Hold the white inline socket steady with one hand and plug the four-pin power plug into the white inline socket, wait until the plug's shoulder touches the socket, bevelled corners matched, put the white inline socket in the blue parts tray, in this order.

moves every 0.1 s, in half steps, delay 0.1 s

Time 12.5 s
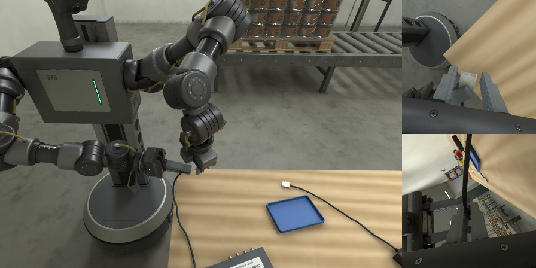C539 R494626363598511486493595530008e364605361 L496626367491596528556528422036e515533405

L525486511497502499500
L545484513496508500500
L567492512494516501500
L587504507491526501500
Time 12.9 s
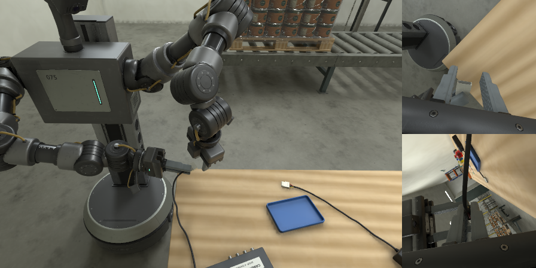C539 R494626363598511486493595530008e364605361 L505624369492596526551526418036e517532410

L600514501488532500500
L606520498488536500500
L607520497487538501500
L609520496487538501500
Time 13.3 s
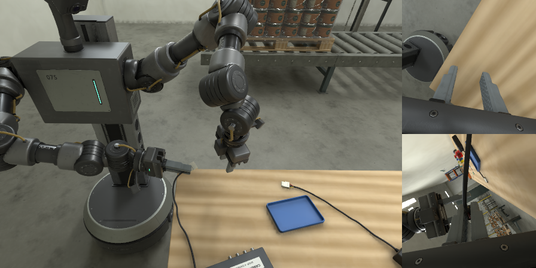C539 R494626363598511486493595530008e364604361 L523627369496598520533521408036e520533414

L609522496487538501500
L609522496486538499500
L608522495486538499500
L608520495486538499500
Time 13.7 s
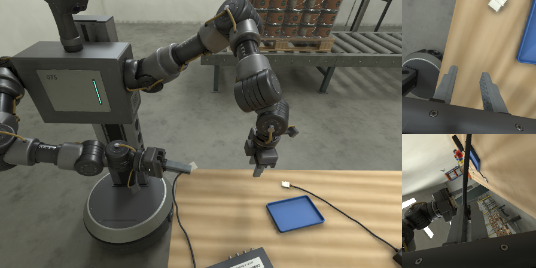C539 R494626363598511486493595530008e364604361 L545631368498599511507512401036e525537416

L606520496486538499500
L602520496487536501500
L589516497488530500500
L563512498493522500500
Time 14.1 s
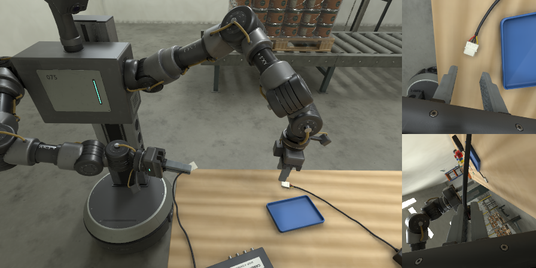C539 R494626363598511486493595530008e364604361 L568635368499600502479502402036e529545415

L536506498495514499500
L515502498
hold
hold
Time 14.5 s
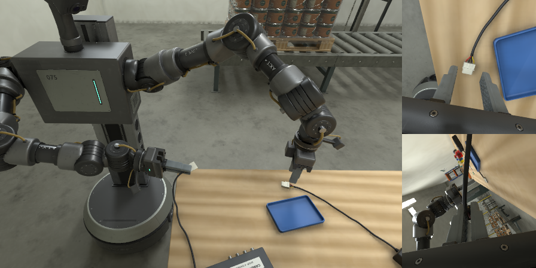C539 R494626363598511486493595530008e364604361 L573636367500600500473500404036e530547414

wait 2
L500508500
L500518500
L500534500
L499542498
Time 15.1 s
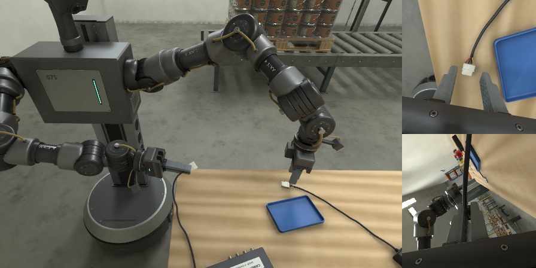C539 R494626363598511486493595530008e364604361 L573639367500600500473499404036e531549414

L500542500
L500534500
L500524500
L497516499
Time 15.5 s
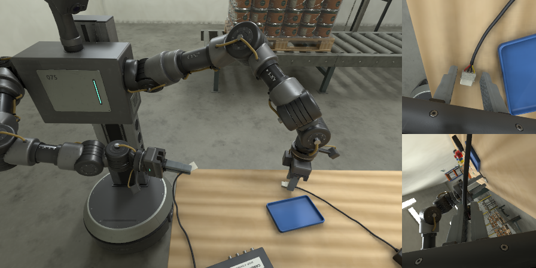C539 R494626363598511486493595530008e364604361 L573647367500600500473500404036e533553414

hold
hold
hold
L501498502502500499464
hold
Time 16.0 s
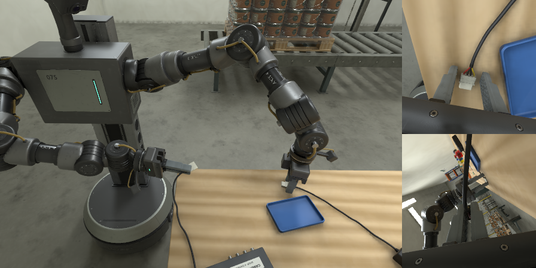C539 R494626363598511486493595530008e364604361 L573648367500600500473500404036e533553413

L500500500
hold
hold
hold
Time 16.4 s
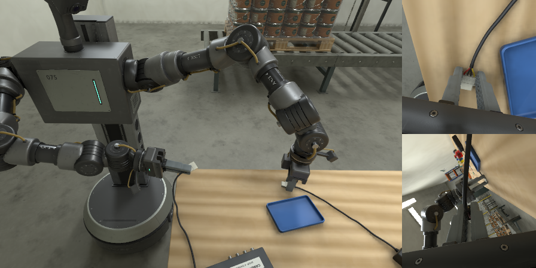C539 R494626363598511486493595530008e364604361 L573648367500600500473500404021e533553413

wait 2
L498492504
L496484509
L494474522
L489468537500498500500
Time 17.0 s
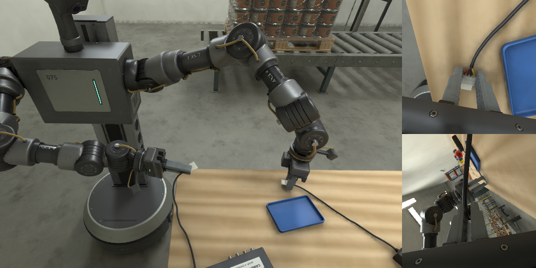C539 R494626362598511486493595530008e364605361 L573646369500600500473500404021e533551416

L483474558498496501500
L480484577500494500500
L476492590501494502500
L476494593501492502500
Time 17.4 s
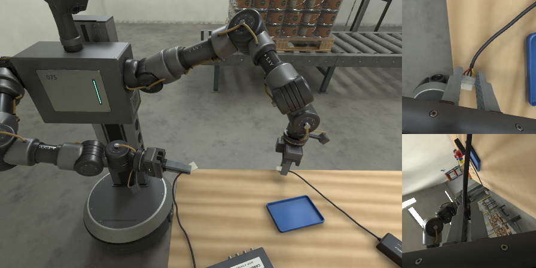C539 R494626363598511486493595530008e364605361 L570642381500600499476499403021e534547427

L474496594501492502500
L474496594503492501500
L475496596503494501500
L476494593501494502500
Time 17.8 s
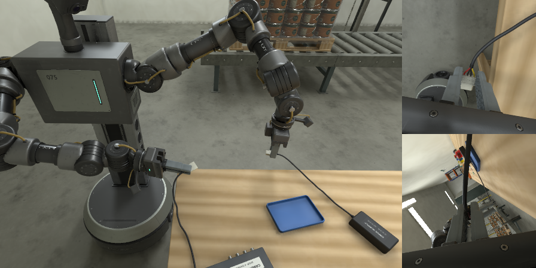C539 R494626363598511486493595530008e364605361 L564642402500600500482500402021e534543451

L472496591501492502500
L467496582500490500500
L452494556500488500500
L436492528501486502500e476478535
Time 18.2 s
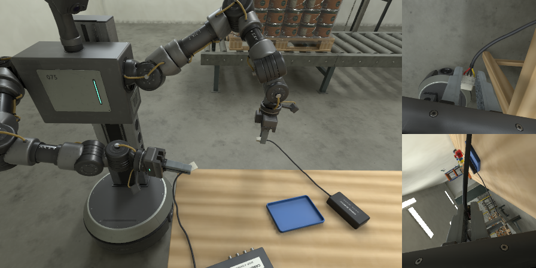C539 R494626363598511486493595530008e364605361 L557641418500600499488499401021e530539466

L418494502503482501500
L408494485501480502500
L404494478500480500500
L405494479501480502500
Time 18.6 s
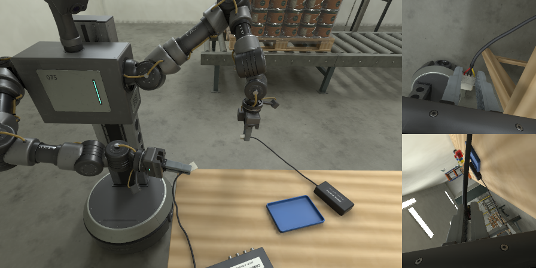C539 R494626362598511486493595530008e364605361 L540640416500600500501500400021e527536468

L403494480502480503500
L402494476503480505500
L405492472504478507500
L413490465508478509500
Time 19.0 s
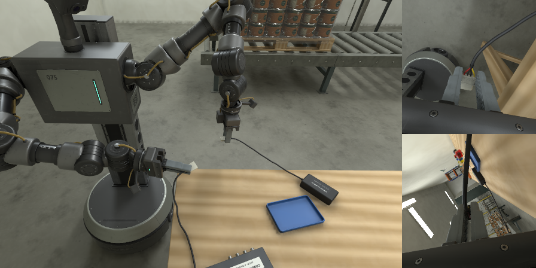C539 R494626363598511486493595530008e364605361 L520638412498600502516502401021e527534463

L437482449511476503500e494476415
L461474430514474496500e481466393
L478468415518472494500e470462381
L487466410519472496500e473480383
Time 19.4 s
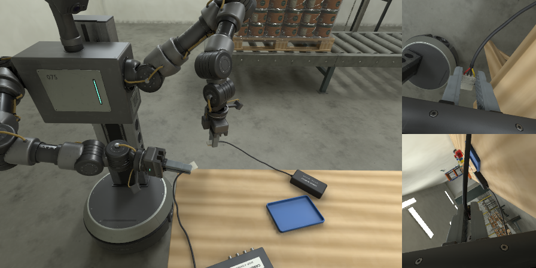C539 R494626363598511486493595530008e364605361 L511634399498599511533511406021e524528443

L492464412520474498500e478494390
L492466414521474500500e486510397
L490470420521476500500e486518401
L484474426519478501500e477514409
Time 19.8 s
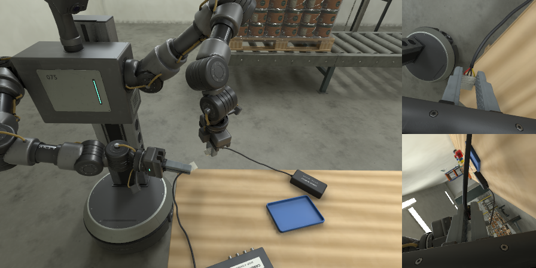C539 R494626363598511486493595530008e364604361 L509628384496597523548522415021e520528426

L478484443512486500500e473506430
L474492460504492500500e483506455
L478496478e498512476
L487500489e505512488
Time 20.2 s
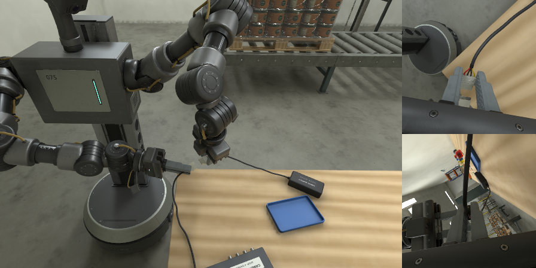C539 R493626362598511486494595530008e364604361 L505625373494595530556528422021e516530411

L493502495e503508494
Le501504497
hold
hold
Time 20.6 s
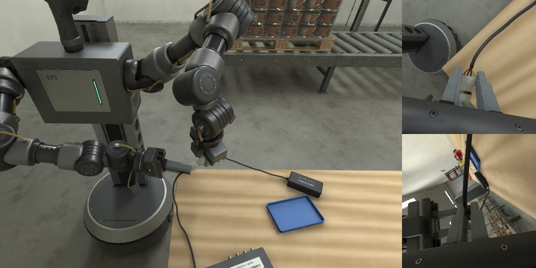C539 R494626363598511486493595530008e364605361 L503625372493595530556528422021e516532409

hold
hold
L497500499501498502500
L494500497
L493500495501498502500
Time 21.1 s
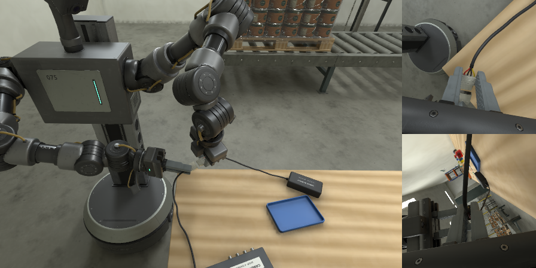C539 R494626363598511486493595530008e364605361 L503625372492595530556529422021e516532409

L493500495
L494500497
L494500497
L491500496
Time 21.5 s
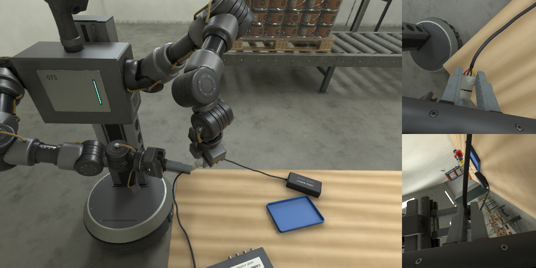C539 R494626363598511486493595530008e364605361 L502625371492595530556529423021e516532408

L491500496
L490500494
L490500494
R505498504 L490500494
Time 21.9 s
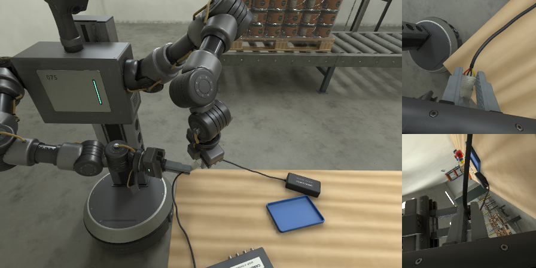C539 R493626362598511486493595530008e363605361 L501625370492595530557529423021e515532407

R509498507 L487500494
R512498509 L486500492
R513496511 L486500492
L483500491
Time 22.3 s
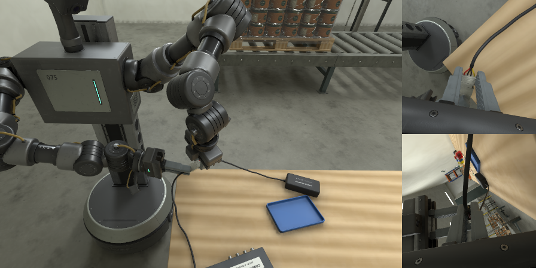C539 R493626362598512485493595530008e364604361 L500626369494595531557529423021e514532405

R515494514 L482500492
R518494515501496497500 L481500491
R519494517 L481500491
R522494517 L481500491
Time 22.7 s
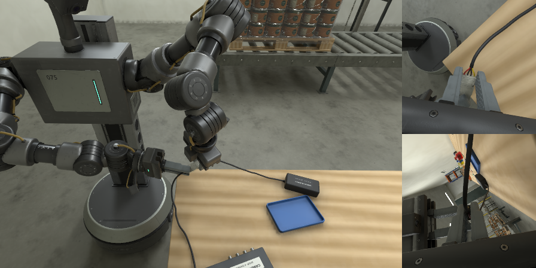C539 R493626362598511485493595530008e364605361 L499626369494595531557529423021e513532404

L482500492
R520494518 L481500491
R498498501500500500500 L500500500500500500500
R499498503
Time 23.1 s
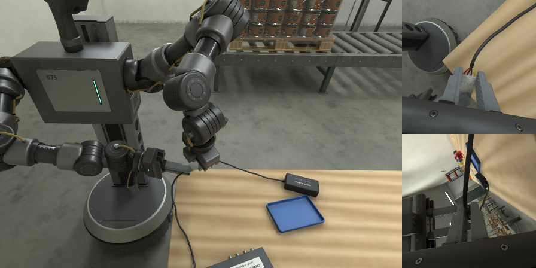C539 R493626362598511486493595530008e363605361 L499626368495595532557529423021e513532404

R501500502499498498500 L503500501
hold
hold
R498498501
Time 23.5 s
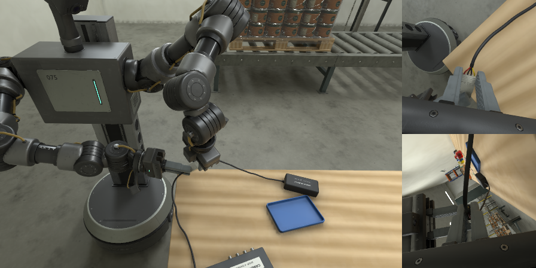C539 R493626362598511486494595530008e364605361 L499626369495595531557529423021e513532404

R498498504502498499500
L504498502
L507498505
hold
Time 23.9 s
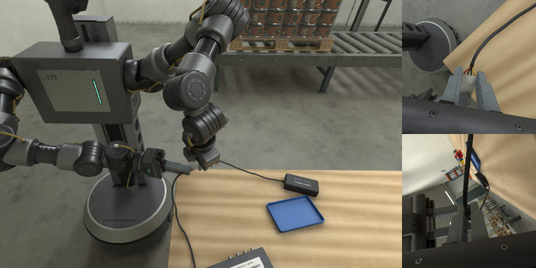C539 R493626362598511486494595530008e364605361 L499626369494595532557529423021e513532405

hold
hold
R500500500
hold
R498500501
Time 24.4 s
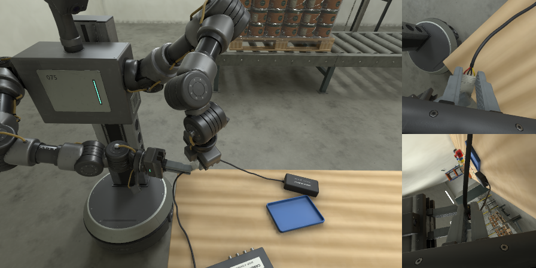C539 R494626362599511487494595530008e364605361 L500626369494595532557529423021e513532405

hold
R500500500
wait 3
R498500501500500500519
hold
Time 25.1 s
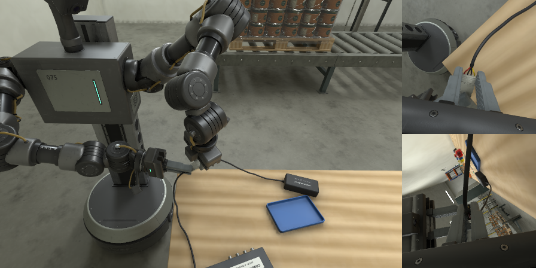C539 R494626363599511487494595530008e364605361 L500626369495595532557529423021e513532405

hold
hold
hold
hold
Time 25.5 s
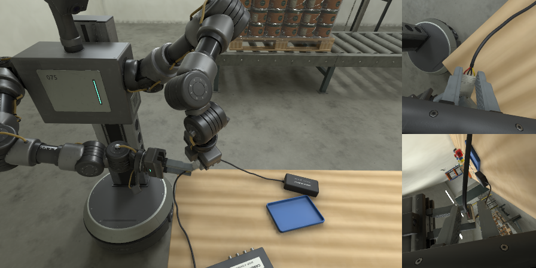C539 R494626363599511487494595530027e364605361 L500626369495595531557529423021e513532405

hold
R491496501
R479496500
R464492502 L506498503
R452490505 L517494506499498498500
R444486507 L538496501498494497500
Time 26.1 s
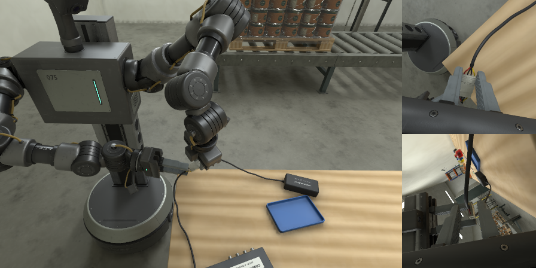C539 R489625363599511487494595530027e358604358 L501626369495595531557529423021e514531406

R439486510 L559502493499490494500
R438486509 L576512483499484491500
R441488507 L586518473497482488500
R454490504 L590522468496480486500
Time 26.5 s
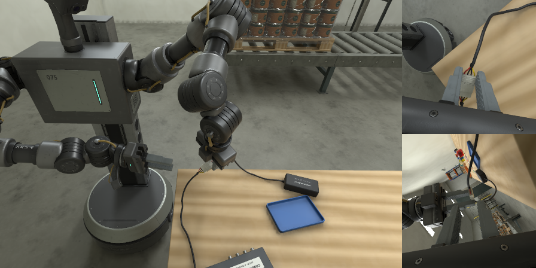C539 R477622365599511487494595530027e347601354 L513627367496595530565526428021e515534404

R468492505 L590522468496480486500
R483494503 L588522469496480486500
R492498502 L589522466496480486500
R498500501 L589522466496480486500
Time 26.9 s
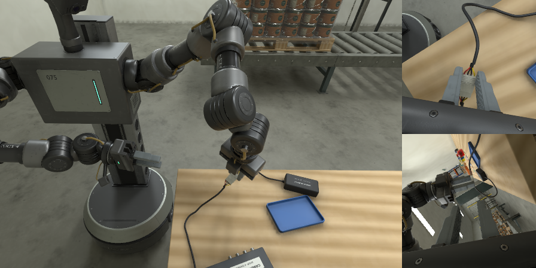C539 R471621365599511487494595530027e343600353 L532631361500596528576518438021e515540397

L589522466496480486500
L592522467496480486500
L590522468496480486500
L590522468496480486500
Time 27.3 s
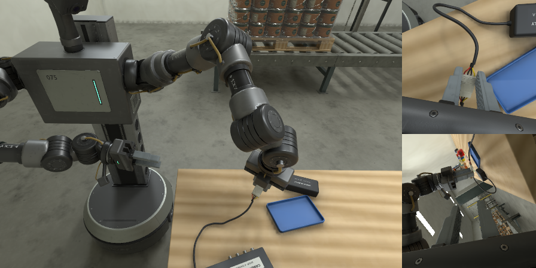C539 R471621365599511487494595530027e343600353 L550635354505596527586510449021e514549388

L586522468496480486500
L572518472497484488500
L551512480498488492500
L528506488499494494500
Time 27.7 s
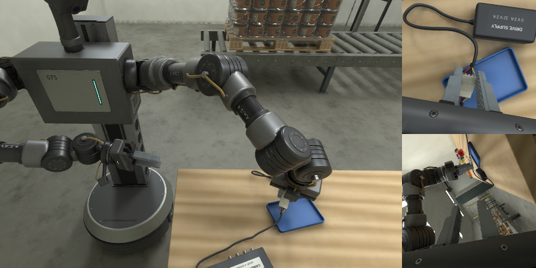C539 R471621365599511487494595530027e343600353 L564639349509596526592502460021e512561379

L512502497
L505500501
hold
hold
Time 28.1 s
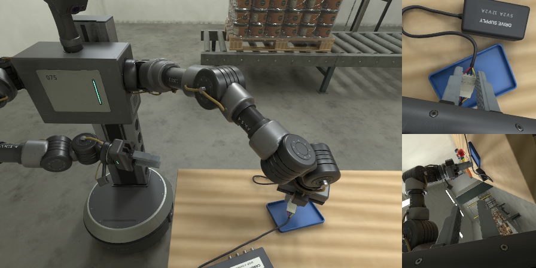C539 R471621365599510487494595530027e343600353 L568640347510596525592500461021e512565377

hold
hold
hold
R501500502
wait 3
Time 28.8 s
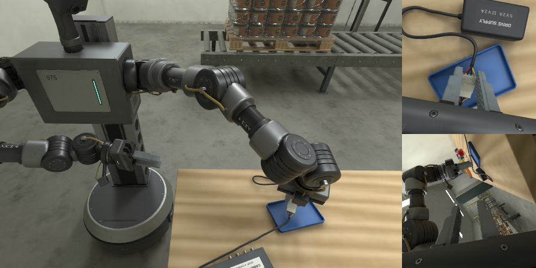C539 R471621365599511487494595530027e343601353 L568640347510596525592500461021e512565377

R501498502 L502506503
L504512502500496500500
L503518501
L504522500500496500500
L504520500494496501500
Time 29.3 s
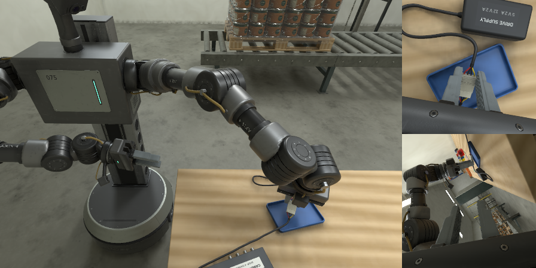C539 R471621366599511487494595530027e343600353 L568642347509596525593501462021e512568377

L503518501486496504500
L502518503476498510500
L503518505468498512500
L502514503471498510500
